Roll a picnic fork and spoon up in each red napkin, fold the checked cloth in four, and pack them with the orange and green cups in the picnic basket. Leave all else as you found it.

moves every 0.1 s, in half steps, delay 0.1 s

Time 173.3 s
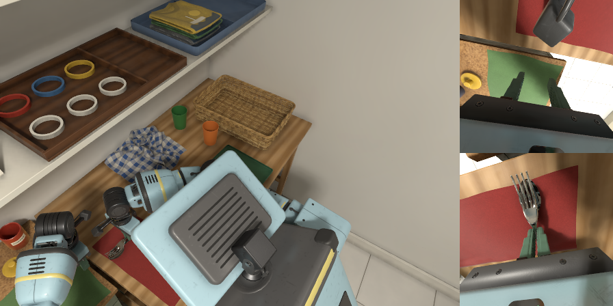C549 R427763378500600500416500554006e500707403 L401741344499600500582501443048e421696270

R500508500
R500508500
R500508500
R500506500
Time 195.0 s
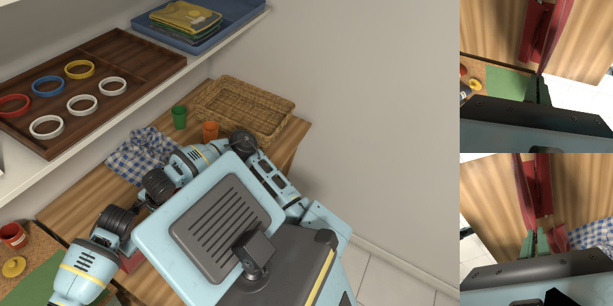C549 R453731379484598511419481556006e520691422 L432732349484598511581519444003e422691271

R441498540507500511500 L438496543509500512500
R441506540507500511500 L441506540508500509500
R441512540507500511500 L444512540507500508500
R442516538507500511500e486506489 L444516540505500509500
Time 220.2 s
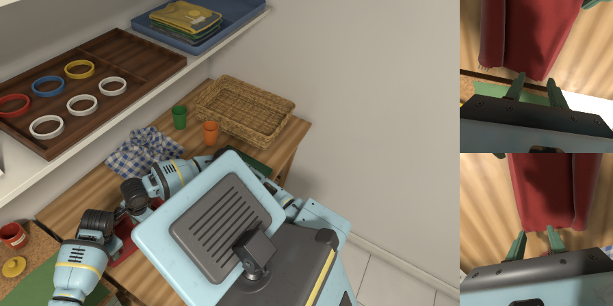C549 R437759385495600503418494557042e510707416 L417759358495600504582507444045e421708280

R512510491 L510512490
hold
hold
hold
R500510497 L500510500
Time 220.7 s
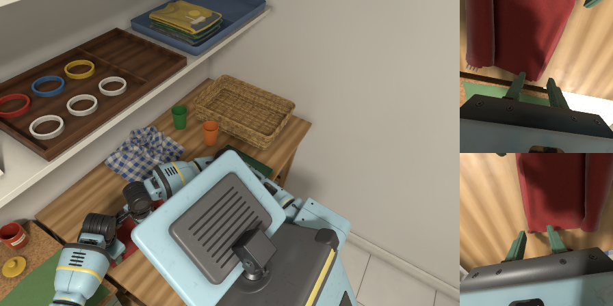C549 R440761383497600502418496557042e511708417 L418761357496600502583504444045e421709279

R501522496 L500520497
R502526494 L500526497498500499500
R502524494e500504500 L500526497
R502524494498500499500 L501526498
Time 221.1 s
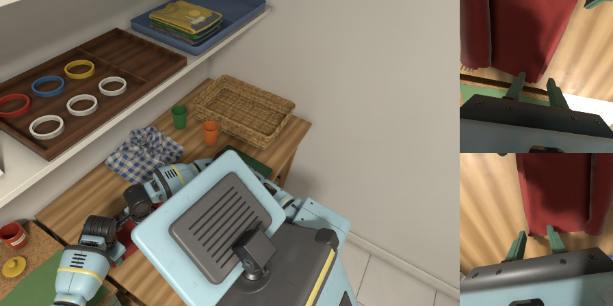C549 R440764383497600502418496557042e510710417 L418764356496600502583504444045e421711279

R501522496 L500522497501502498500
R501514498 L498514499
L500506500500500500500
hold
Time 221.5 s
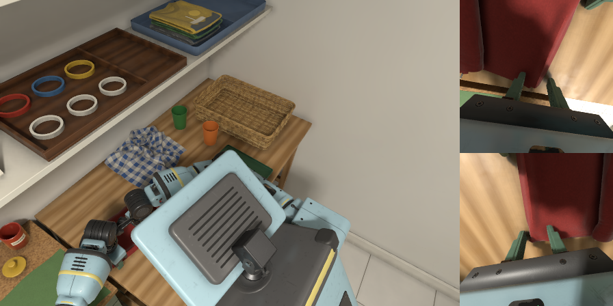C549 R440769382497600502418497557042e510712416 L418769356498600502582503443045e421714278

hold
hold
R500502500 L500502500
R500506500 L500504500
R500506500 L500506500
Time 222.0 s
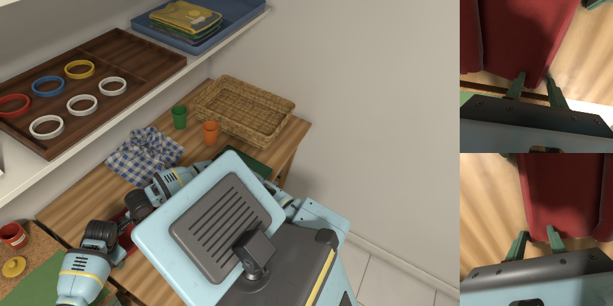C549 R440769382497600502418497557042e510712417 L418769356497600502582503443045e421714278

R500506500 L500506500
R500506500 L500506500
R500506500500500500497 L500506500500500500495
R497506500 L497506500
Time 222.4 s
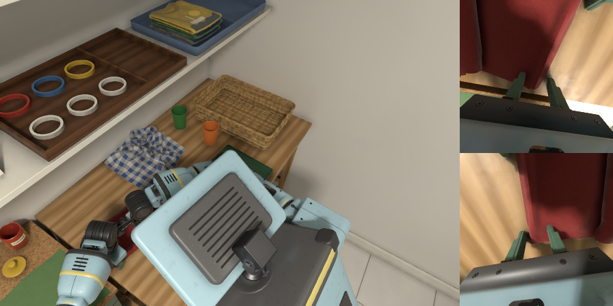C549 R440770382497600502418497557042e510713417 L418770356497600502582503443043e421714278

R495506503501500498492 L495506503500500500494
R495506503 L492506504
R495506503500500500495 L495506503500500500495
R493506505 L495506503
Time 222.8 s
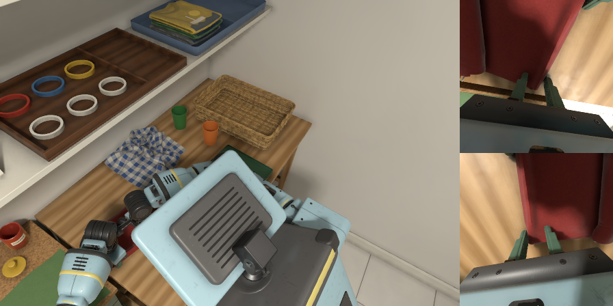C549 R439770382497600502418496557029e510713416 L417770356497600502582504443029e421715279

R495506503498500499496 L495506503498500499496
R495506503 L493506505
R495506503500500500495 L495508503500500500495
R495506503 L493506502
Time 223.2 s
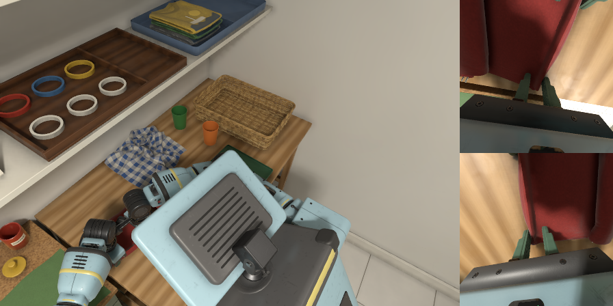C549 R438770383497600502418496557019e509713416 L417770357497600502582504443020e421715280

R495506503500500500495 L494506501501500498495
R493506505 L493506502
R495506503500500497496 L495508503498500499496
R495506503 L495508503
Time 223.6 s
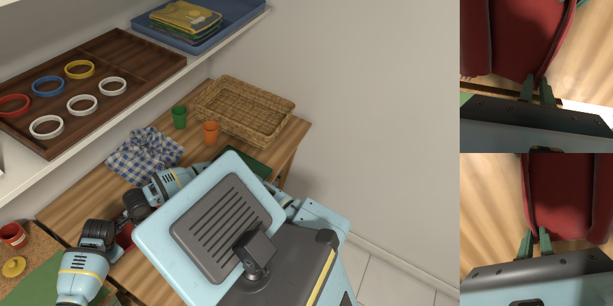C549 R437770384497600502418496557010e509713415 L416770358497600503582504443010e421715280

R495506503500500500497 L495506503498500499497
R493506505 L492506504
R493506505500500500495 L495506503500500500495
hold
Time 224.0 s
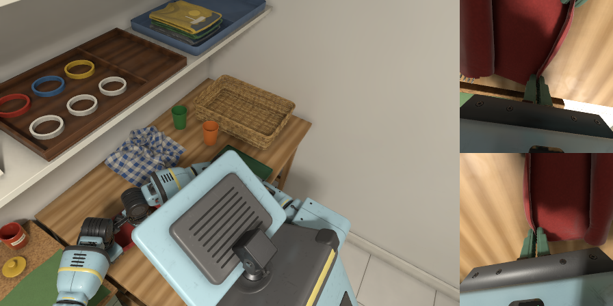C549 R436770384497600502418496557003e508713415 L415770358497600502582503443003e422715281

L497508500
hold
L497506500
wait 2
R498496503 L496496502
R496486505502498501500 L495486503502500501500
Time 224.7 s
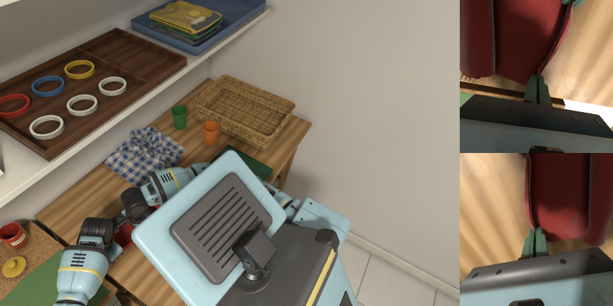C549 R436770384497600502418497557002e508713414 L414770358497600502582503443003e422715281

R494476508 L493474505
R494470508502500501500 L493470505502498501500
R491466508503500502500 L491468508502498504500
R487466510503500505500 L488468509503500505500
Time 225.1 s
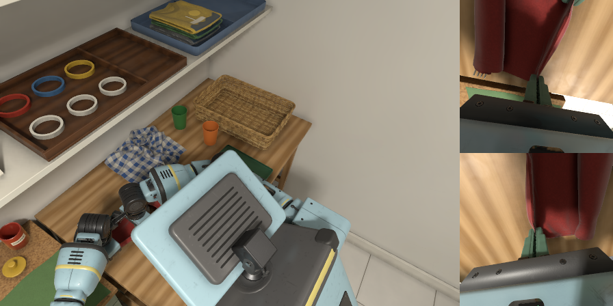C549 R435765386496600503417495556002e508711414 L413765360496600503583505444003e422713282

R483466512503500505500 L484466510503500505500
R482468514503500505500 L482468514503500505500
R479468517505500507500 L481470518505500507500
R476468522507500508500 L478472518505500509500
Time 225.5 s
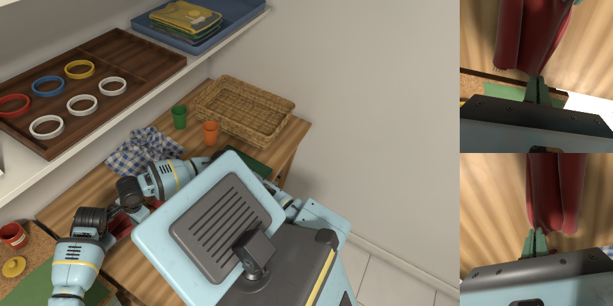C549 R431757389492600506418490556002e508707413 L409757362492600506582510444003e422709283

R472470523505500509500 L473474522505500509500
R467474525505500509500 L470476525505500509500
R465482529507500511500 L468482528507500511500
R464490530507500511500 L465490529507500511500
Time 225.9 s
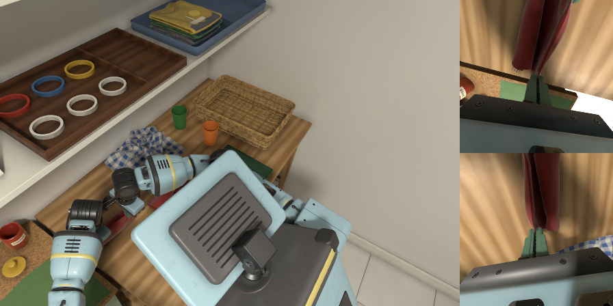C549 R425751394485598510419482555002e506704411 L403752367485598510581518444003e424706286

R461496533507500511500 L462496529507500511500
R460502535509500512500e490496487 L463500532509500512500
R463508532509500512500 L464504530509500512500e508498519
R465510529507500511500 L466508527507500511500
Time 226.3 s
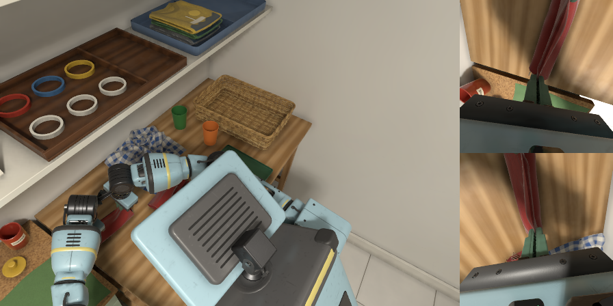C549 R416750401478596516420473554002e504703408 L395751374478596515580527446003e426706291

R467518525505500509500 L470514525507500511500
R472530523507500508500 L473528522505500509500
R474534520507500508500 L476530517505500507500
R479532517505500507500 L483528515505500507500
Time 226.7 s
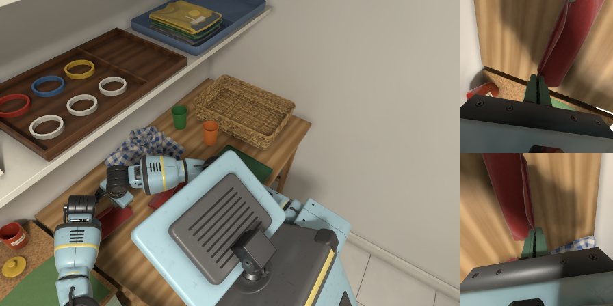C549 R409755407472594520422465553002e502706405 L389755379471594519577535447003e428708295

R483534512503500505500 L486528512503500505500
R487532510502500504500 L490528510503500502500
R488532509502500504500 L492524507503500502500
R491530505 L495522503502500504500
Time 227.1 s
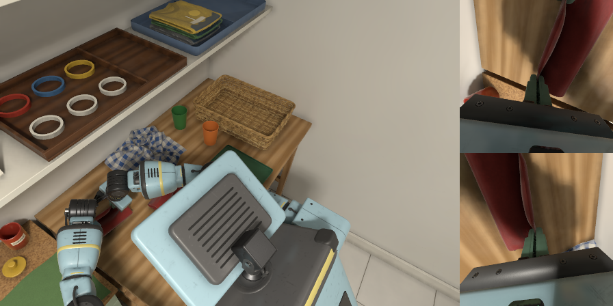C549 R406762410468592522424461552002e500711403 L386761381469592522576538448003e428712297

R495526503500500503500 L495520503502500504500
R496524502500500503500 L496518502
R498514503502500501500
hold
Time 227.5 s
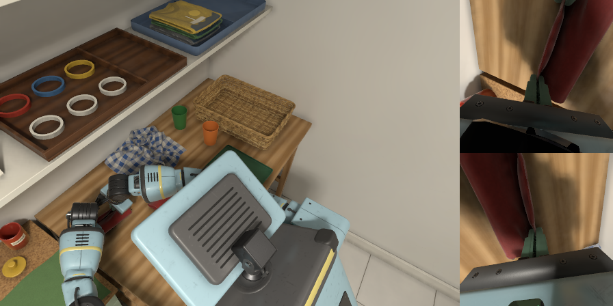C549 R405768410467592523424460551002e500714403 L385765382467592523576540448003e429714297

L500500500
hold
R500500500500500500515 L500500500500500500515
R496498502 L498500503
